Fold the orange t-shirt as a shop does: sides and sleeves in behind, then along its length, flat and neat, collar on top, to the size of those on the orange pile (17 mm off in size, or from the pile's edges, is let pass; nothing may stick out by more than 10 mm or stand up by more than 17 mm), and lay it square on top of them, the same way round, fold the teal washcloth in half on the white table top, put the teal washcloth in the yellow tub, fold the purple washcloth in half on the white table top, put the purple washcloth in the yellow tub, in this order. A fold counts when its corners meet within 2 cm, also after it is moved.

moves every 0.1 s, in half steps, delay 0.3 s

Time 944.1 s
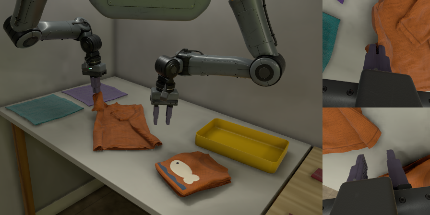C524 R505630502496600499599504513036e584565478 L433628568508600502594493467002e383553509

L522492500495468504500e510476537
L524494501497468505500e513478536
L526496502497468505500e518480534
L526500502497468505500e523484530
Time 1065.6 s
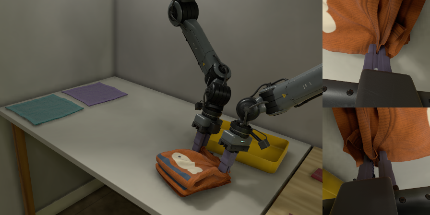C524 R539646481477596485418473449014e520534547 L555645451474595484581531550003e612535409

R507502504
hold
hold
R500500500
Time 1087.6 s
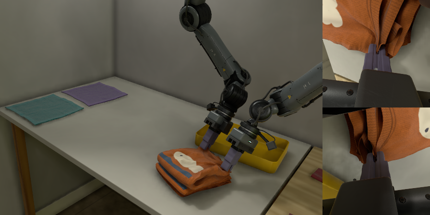C524 R544644482455585472428447455004e531536539 L557644452455585472572553545003e611536419

R513498509504500493527 L515498510504500493526
R513498509507500490500 L515498510505500491500
R517498511508500488500 L520498513508500488500
R519498512507500486500 L522496514509500487500
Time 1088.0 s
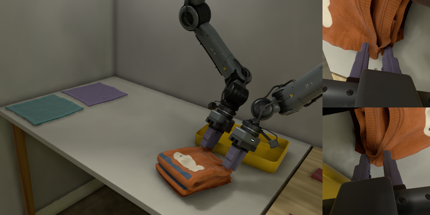C524 R546643483458587474426451454038e530536541 L560644454458587474574549546037e612536417

R519494512509500487500 L521494511510500485500
R515488510510500485500 L518488514510500485500
R514482507508500484500 L514480507510500485500
R505472507511500483500 L508472506511500483500
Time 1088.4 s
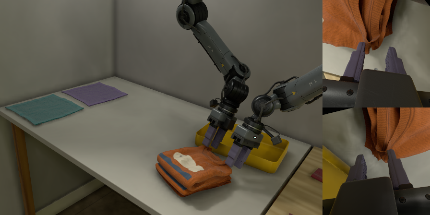C524 R549643486466592479422460452038e528535544 L565643457466592479578540548037e614535415

R499464502512500481500 L502466501512500481500
R489454495512500481500 L493454496512500481500
R483446494512500481500 L486444493512500481500
R474438489512500481500 L479438489512500481500
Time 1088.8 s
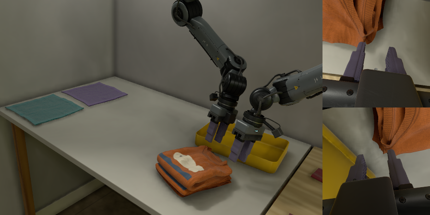C524 R552637487478597486418474449038e523534550 L567638458478597487582526551037e618534409

R468434484511500483500 L474436485511500483500
R464436479509500487500 L470436480507500486500
R462440478505500489500 L466438478505500489500
R461448480504500493500 L468448479505500491500
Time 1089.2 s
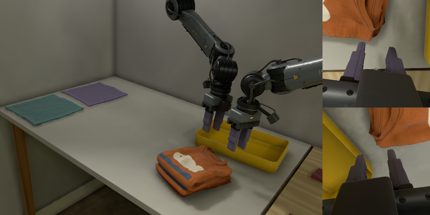C524 R546623485494600496415492447038e517529560 L563623456493600496585508553037e624530401

R465458484505500496500 L472460481503500495500
R475472487 L477472488
R482484491 L486484493
R490492497 L493492496
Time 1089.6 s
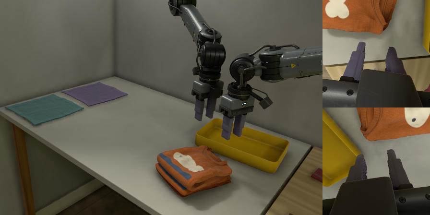C524 R539612481499600499415499447038e520527564 L556612452500600500585500553037e627530403

L498498499
hold
hold
R497502496 L496502498
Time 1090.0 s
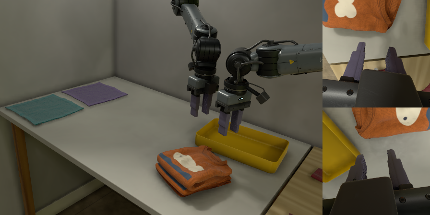C524 R536609479500600500415500447038e523527565 L554609450500600500585500553037e627530404

R494502495500500500497 L494502495
R488502492 L488502492
R483504489 L483502489500500500495
R476506485500500500495 L477504484
R472508481500500500494 L471508478500500500492
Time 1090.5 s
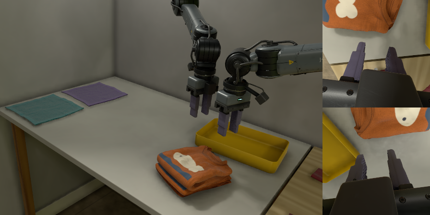C524 R535609479500600500415500447038e523527564 L553609450500600500585500553037e627530404

R466512478 L464510477
R459514475500500500495 L461514476500500500495
R456520473 L458520472
R456524473500502500495 L457524469500500500495
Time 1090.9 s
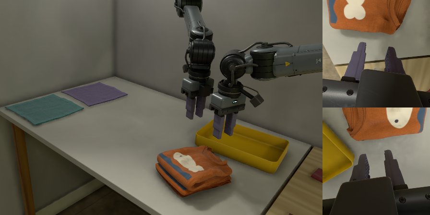C524 R530610476500600500415500447029e527529562 L548610446500600500585500553029e626531408

R456528473 L457526469
R456530473498500499495 L458530472500500500495
R459532475 L459532475
R464534477499500502497 L463534476499500502496
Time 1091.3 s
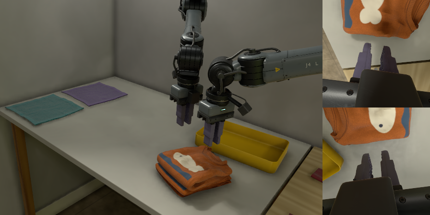C524 R521615470500600501415501447019e531532555 L539615440500600500585500553019e622533414

R464538477 L464538477
R466544478 L466544478
R469550482 L472550481
R476552485500500500497 L476552485
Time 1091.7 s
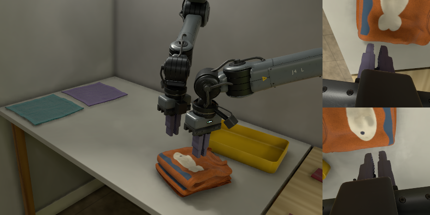C524 R511623464500600500415500447011e531535544 L529623434500600500585500553010e611536418

R487550491 L484548492
R493546496 L494544495500500500503
R498540499 L499540497
R500534500 L500534500
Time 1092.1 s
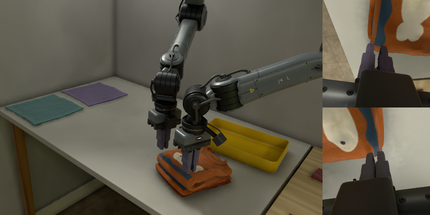C524 R505634460500600500415500447006e527537536 L523634430500600500585500553010e602537419

R500526500 L500528500
R500520500 L500522500500500500495
R500514500 L500514500
R500510500 L500508500
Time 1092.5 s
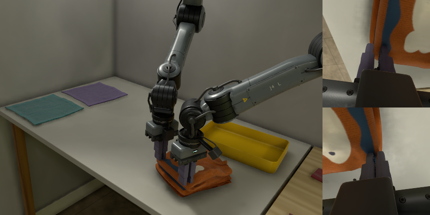C524 R504642460500600500415500447006e526537532 L523642430500600500585500553013e598538419

hold
hold
hold
hold
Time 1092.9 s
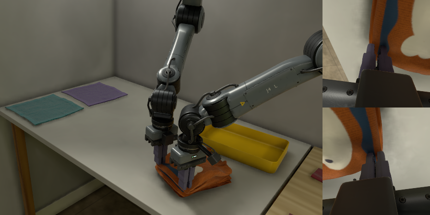C524 R504645460500600500415500447006e525537530 L523645430500600500585500553006e596538420

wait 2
R500502500 L500502500
R500506500 L500504500
R500508500 L500506500
R500508500 L500506500
R500506500 L500506500
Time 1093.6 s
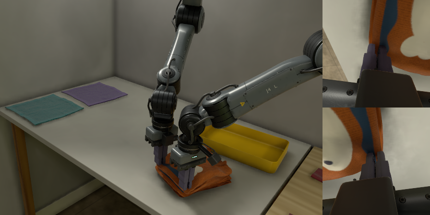C524 R504646460500600500415500447006e525538530 L523646430500600500585500553006e596538420

R500506500 L500506500
R500508500 L500506500
R500508500
L500504500
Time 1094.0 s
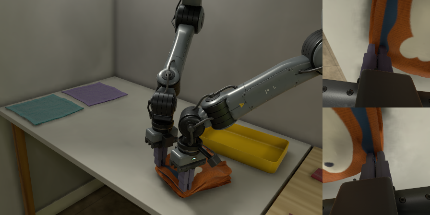C524 R504647460500600500415500447006e525538529 L523647430500600500585500553006e595538420

R500504500
R500504500 L499504502
R500504500 L500504500
hold
